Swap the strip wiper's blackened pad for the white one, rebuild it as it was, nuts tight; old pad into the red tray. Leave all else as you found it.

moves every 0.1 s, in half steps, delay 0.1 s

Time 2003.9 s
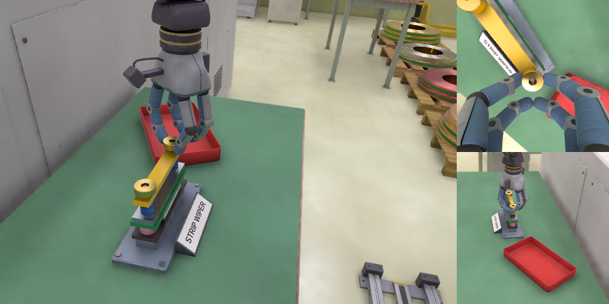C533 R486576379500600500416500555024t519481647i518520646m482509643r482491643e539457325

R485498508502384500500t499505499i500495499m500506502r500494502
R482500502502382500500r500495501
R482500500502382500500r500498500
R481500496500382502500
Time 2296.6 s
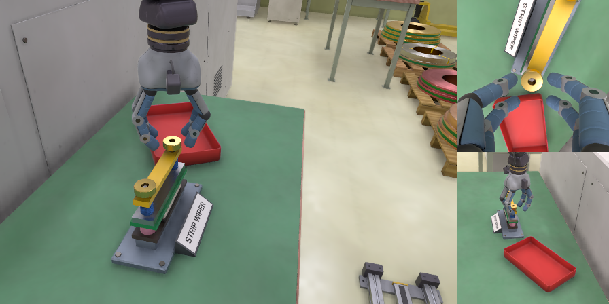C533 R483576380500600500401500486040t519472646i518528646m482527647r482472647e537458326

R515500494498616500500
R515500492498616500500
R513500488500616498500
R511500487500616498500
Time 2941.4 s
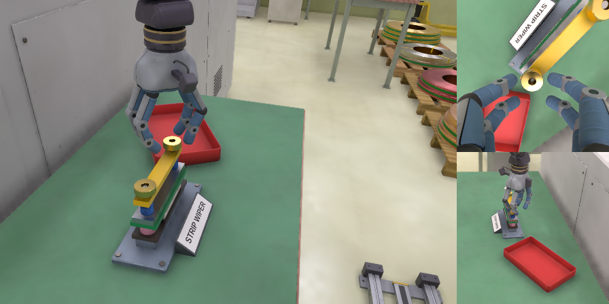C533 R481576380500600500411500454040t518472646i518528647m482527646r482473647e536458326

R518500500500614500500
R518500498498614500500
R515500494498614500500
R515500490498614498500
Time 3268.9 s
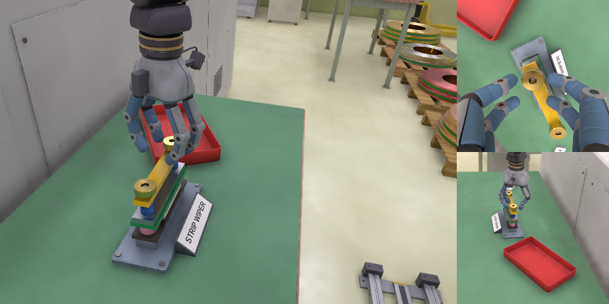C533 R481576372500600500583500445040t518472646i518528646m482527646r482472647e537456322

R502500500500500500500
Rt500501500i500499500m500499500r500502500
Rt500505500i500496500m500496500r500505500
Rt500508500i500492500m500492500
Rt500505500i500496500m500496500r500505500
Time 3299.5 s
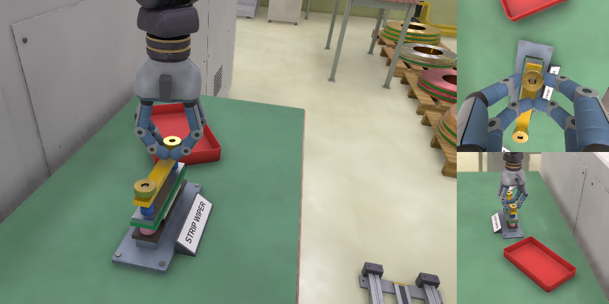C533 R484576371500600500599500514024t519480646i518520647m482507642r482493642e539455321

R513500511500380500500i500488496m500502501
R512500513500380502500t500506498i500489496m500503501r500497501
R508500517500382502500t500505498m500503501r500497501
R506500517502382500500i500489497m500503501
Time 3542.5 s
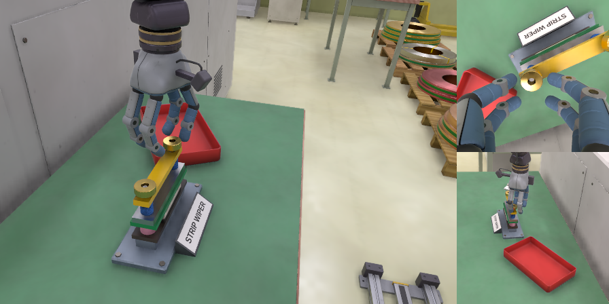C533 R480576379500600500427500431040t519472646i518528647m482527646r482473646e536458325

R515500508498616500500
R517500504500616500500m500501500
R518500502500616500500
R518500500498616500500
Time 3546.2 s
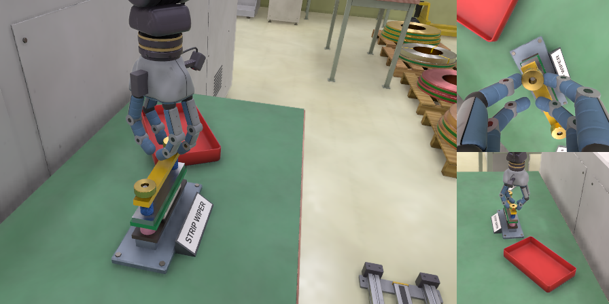C533 R481576372500600500584500446024t519480646i518520646m482507642r482492642e537456322

R506500497500470500500
R508500497500450500500
R512498497500426500500
R514500498502402500500
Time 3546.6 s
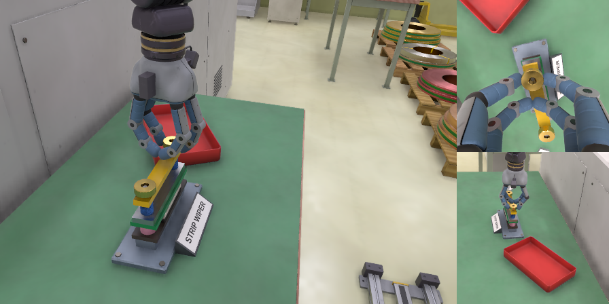C533 R482576372500600500595500468024t519480646i518520646m482506642r482493642e537456321

R516500500502388500500t499511497i500484495m500499500r500501500
R518500502500382500500i500485495
R517498506500380500500t499510497i500486495m500501500r500499500
R513500511500380502500t499509497i500487496m500502501r500498501
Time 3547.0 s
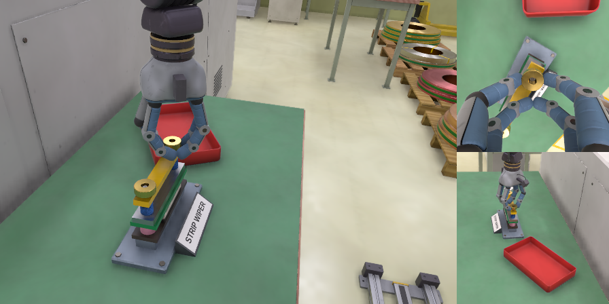C533 R486576372500600500585500553024t519480647i518520647m482507643r482492642e539455321

R512500513502380502500t499507497i500490497m500504501r500496501
R508500515502382500500t499505498i501491498m500505502r500495502
R506500515502380500500i501492498m500505502r500495502
R502500518500380500500i501490497m500502501r500498501
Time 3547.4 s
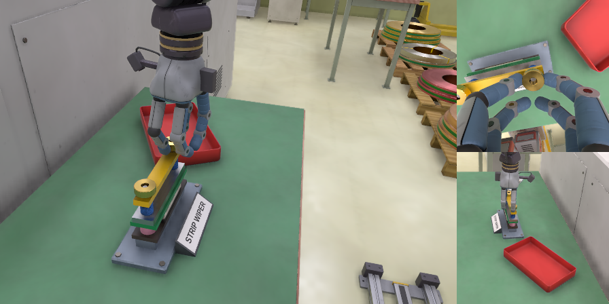C533 R488576374500600500529500596025t519480646i518521647m482511644r482489644e540455322

R500500518500380500500t500508498i501486496m500497499r500503499
R496500519502382500500t500507498i501487496m500497499r500503499
R492500515502382500500
R489500513502382500500t499508497i501488496m500499499
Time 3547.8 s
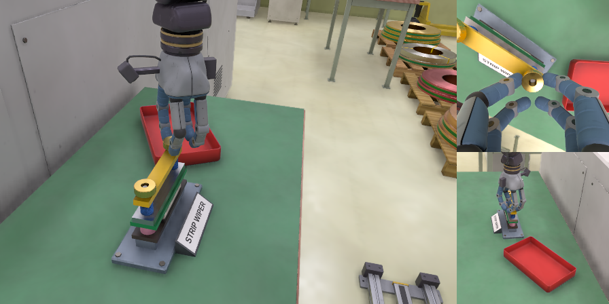C533 R487576378500600500440500580024t519480647i518520647m482510644r482490644e539456324

R487500512500380500500t499506498i501491497m500502500r500498500
R485500508500380500500i501491497
R485500506502380500500i501491497m500503501
R482500500502382500500t499508497i501489496m500499500r500501500
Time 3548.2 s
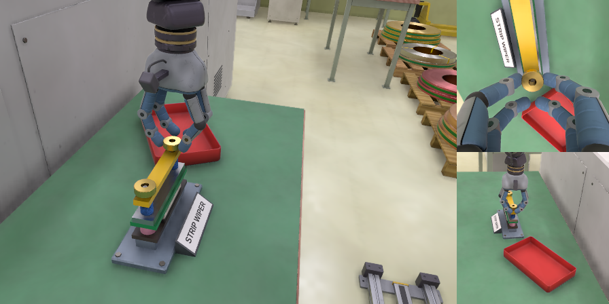C533 R484576380500600500401500510025t519480647i518521647m482511644r482488644e537458326

R482498498502382500500t499510497i501485495m500496499r500504499
R481498496500382500500t499512496i501484495m500494498r500506498
R485500490500380500500i501484494m500495498
R485500490500380502500t499510496i501487495m500498499r500502499
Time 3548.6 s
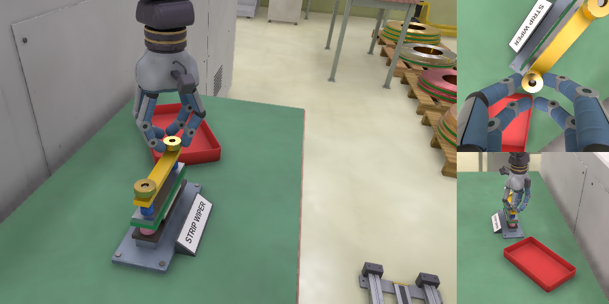C533 R481576379500600500418500442024t519480647i518520647m482507643r482492643e536458326

R488500485500380502500t500509497i501489496m500502501r500498501
R490498485502382502500t499508497i501491497m500504501r500496501
R494500483502382502500t499507498i501492498r500496502
R502500480502382500500i501491498r500497501
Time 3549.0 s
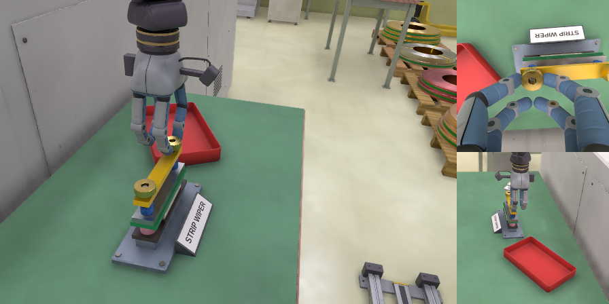C533 R479576376500600500498500400025t519479647i518520646m482510643r482490643e535458324

R502500482500392500500t499511496i501487496m500498499r500502499
R505500487500414500500t500512496i501486495m500496498r500504498
R503500492500446500500t500512496i501486495
R502500496500474500500i501486495
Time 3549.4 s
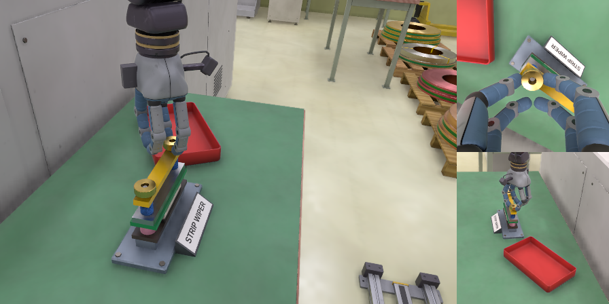C533 R480576373500600500555500417024t519480647i518520646m482507642r482492642e536457322

Ri501487495m500499500
Rt499511496i501487496m500500501
Rt499510496i501487496r500500501
R500500500500504500500t499505498i501494498r500500501
R500500500500508500500t501500500i500499500m500500499r500500499
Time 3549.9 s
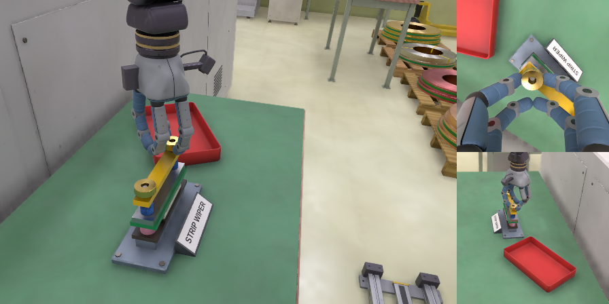C533 R480576373500600500558500418024t519480647i518520646m482507643r482492643e536457322

R498500502500520500500t500499500i500501500r500500499
R496500504500534500500m500501499r500499499
R497500508500558500500t500500499i500501500m500502500r500498500
R497500512500586500500t500499500i500501500r500498501
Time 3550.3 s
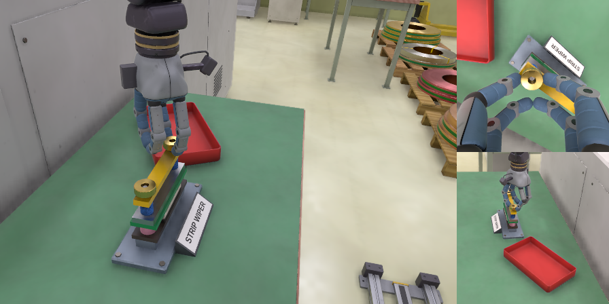C533 R479576374500600500542500409028t519478647i518522647m482508642r482492642e536457323

R500500516498604500500t500496500i500505500m500506501r500494501
R500500516498610500500t500492500i500507500m500514503r500486503
R504500518498612500500t499494500i500505500m500516504r500485503
R508500515500612498500t499498500i500503500m500513503r500487503
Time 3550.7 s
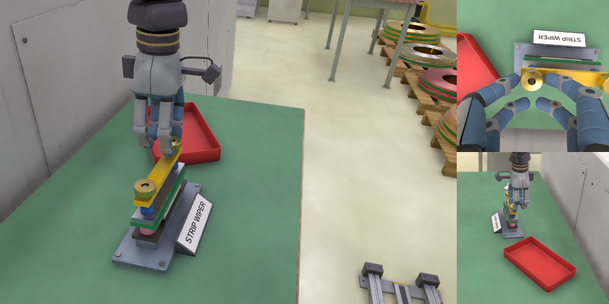C533 R479576377500600500472500404038t519472647i518526647m482516644r482483644e535458325

R512500515500612498500m500508502
R511500511500612500500r500496501
R513500509500612500500m500503501
R515500506498612500500
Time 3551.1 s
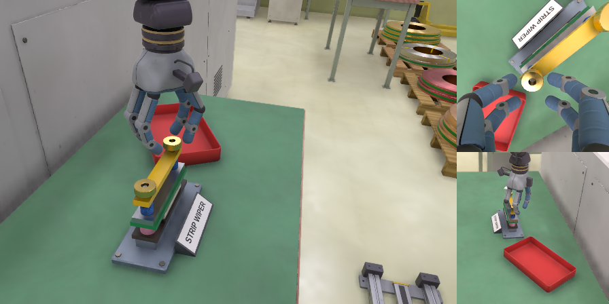C533 R481576380500600500412500452040t518471647i518528647m482527646r482473646e536458326

R516502502498612500500
R518500500500612500500r500499500
R518500496500612500500
R515500494498612500500
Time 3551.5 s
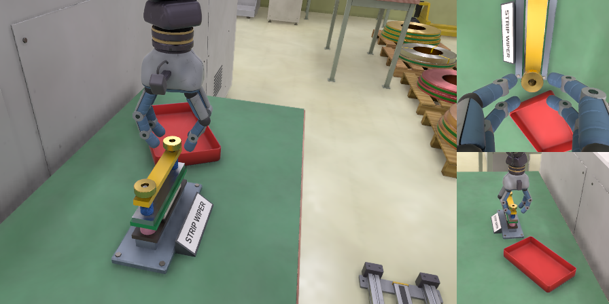C533 R485576380500600500404500528040t518471647i518528647m482528647r482473646e538457325

R513500490498612500500
R511500487500612500500
R509500489500588500500
R503500494500548500500
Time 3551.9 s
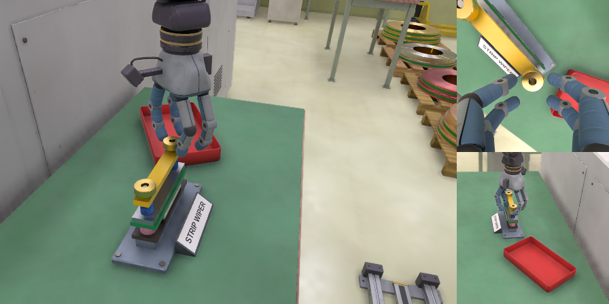C533 R487576378500600500451499587040t518472647i518528647m482528647r482472646e540456324

hold
hold
hold
Rt500504500i500496500m500496500r500503501
Rt500507500i500494500m500495500r500506501
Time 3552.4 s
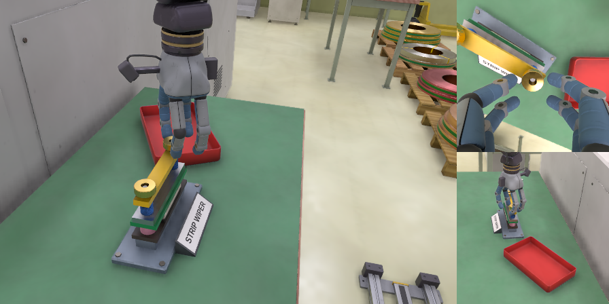C533 R487576378500600501462499593040t518472647i518528647m482528647r482472646e540456323

Rt500505500m500495500r500506500
Rt500505500i500494500m500495500r500506500
Rt500505500i500495500m500495500r500506500
Rt500502499i500496499m500497499r500503499
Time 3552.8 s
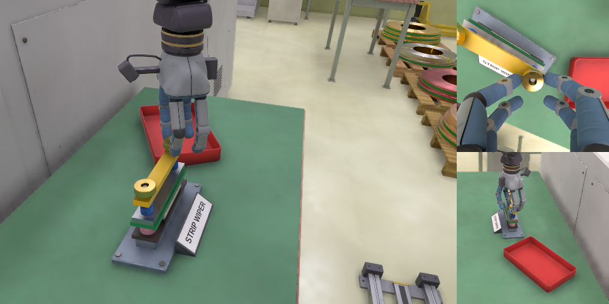C533 R487576378500600501462499593028t518478647i518522647m482522647r482478647e540456323

Rt500505498i500491497m500493497r500507497
Rt500508497i500487495m500490496r500510496
R500500500500494500500
R500500502500486500500t500510497i500487496m500493498r500507498
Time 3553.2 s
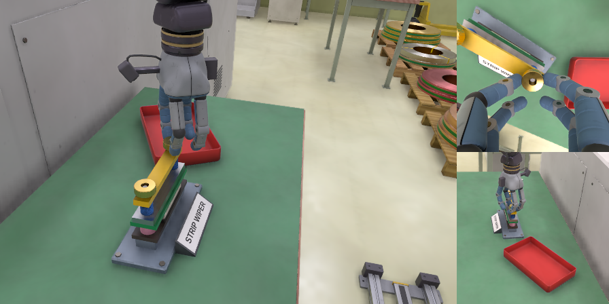C533 R487576378500600501462499592025t518479646i518521646m482514644r482487644e540456323

R498500504500470500500i500486496r500504499
R497500506500450500500i500486495r500503499
R493500509500426500500m500498500
R489500509500404500500t500510496i500484494m500497499r500503499
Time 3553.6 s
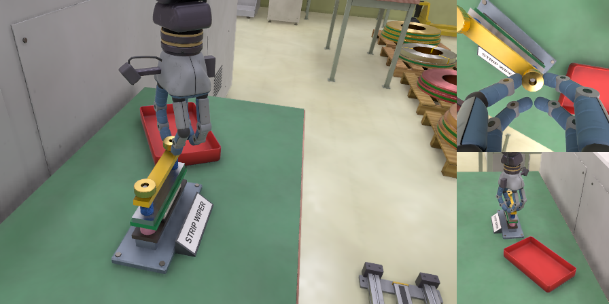C533 R487576379500600500439499579024t519480646i518520646m482509642r482492643e539456324

R487500508500390500500t500511496i500483494m500496499r500503499
R485500508502384500500m500498499
R485498506502384500500t499510497i500484495
R482500502502384500500
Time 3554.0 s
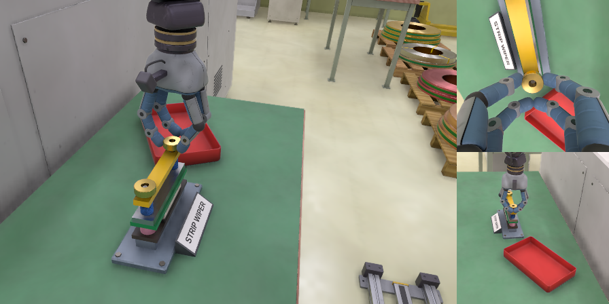C533 R484576380500600500401500516023t520480646i518520646m482507642r482493642e537458325

R482500500502384502500t499509497i501486495m500499500r500501500
R484500498502382502500i501487496m500501500r500499500
R485498492502382500500t499509497i501489496m500502501r500498501
R485498490502384500500i501490497m500502501r500498501
